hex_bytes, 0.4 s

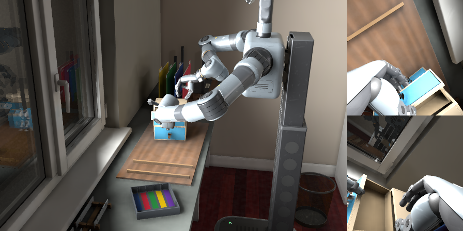R 50 692 1990, -22 97 12, -83 -25 49, 24, tips 17 26 123, 25 67 125, 6 67 124, -13 40 66. L -30 774 1907, 4 15 99, 6 -99 15, 35, tips 17 -21 123, 26 -73 124, 6 -72 125, -14 -42 57. Base. Camera 967, 0 37 93, 100 -1 0

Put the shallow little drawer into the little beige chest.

800800800800800800BE8800800800800800800800800800800800800814807819800800800C97800800800800800800800800800800800800800800800
